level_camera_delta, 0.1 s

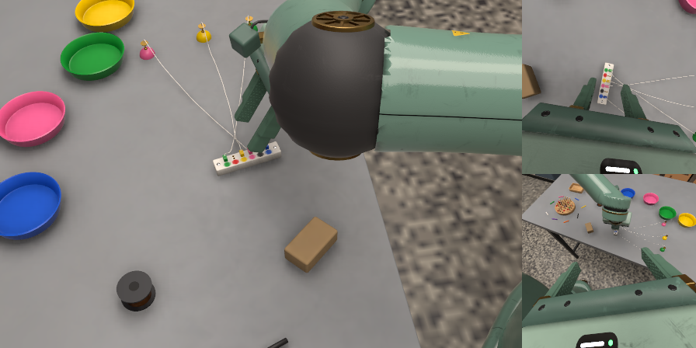R 225 335 639, -65 65 -39, -62 -15 77, 110. L -49 565 527, -49 86 -16, -32 0 95, 46. Camera 623, -5 78 62, 100 7 0

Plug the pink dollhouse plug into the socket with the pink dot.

R500500500 L511471504500500500506
